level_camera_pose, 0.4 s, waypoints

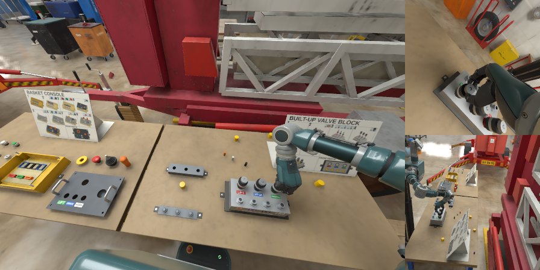R 322 548 210, -1 100 0, 18 0 -98, 21, tips 15 26 124, 24 63 126, 7 62 126, -9 41 65, -21 39 59. Base. Camera 697, 0 76 65, 100 0 0
R580637302499600500518500402021t500500500i500500500m500500500r500500500l500500500 B500500500

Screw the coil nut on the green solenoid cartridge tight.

R580637303499600501440500420004t501513497i499491498m499493497r499500496l501501495
